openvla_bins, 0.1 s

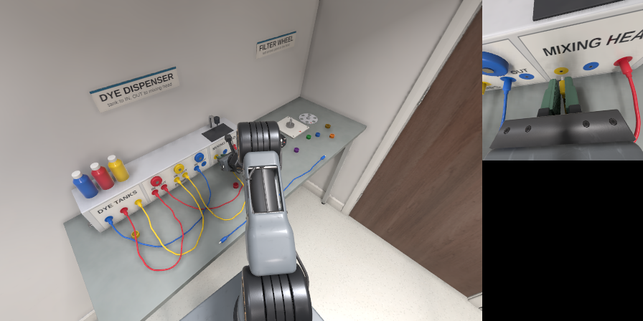R -87 -6 992, -58 -8 81, 74 -47 48, 12. Base. Camera 747, 0 -72 -70

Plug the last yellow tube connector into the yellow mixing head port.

126 126 130 128 127 129 0 128 128 128
